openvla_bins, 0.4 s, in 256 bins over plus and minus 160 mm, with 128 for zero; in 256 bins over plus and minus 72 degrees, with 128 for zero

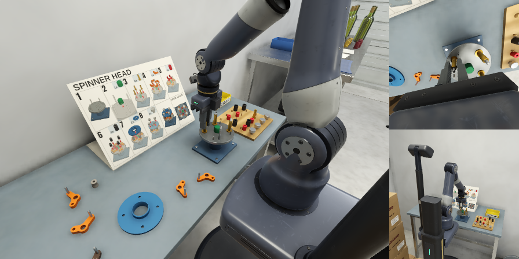R 37 -20 696, -3 81 59, 64 -44 63, 16. Base. Camera 1314, 3 -80 -60

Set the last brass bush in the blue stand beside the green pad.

129 124 125 128 128 128 61 128 128 128
